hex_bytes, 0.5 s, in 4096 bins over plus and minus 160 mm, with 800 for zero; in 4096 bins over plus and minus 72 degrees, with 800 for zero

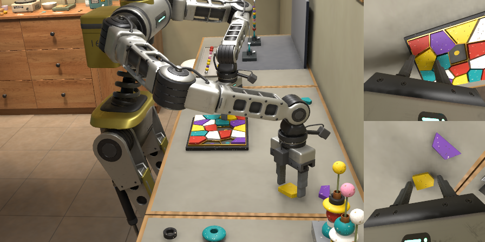R 235 639 1013, 0 100 0, 49 0 -87, 64. L 119 622 1464, 0 100 0, -59 0 -81, 48. Base. Camera 661, -3 40 92, 100 7 0

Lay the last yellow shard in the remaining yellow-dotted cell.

8037FB7F08017FF7F4A3B7FA7FF7EA8008008006CB800800800
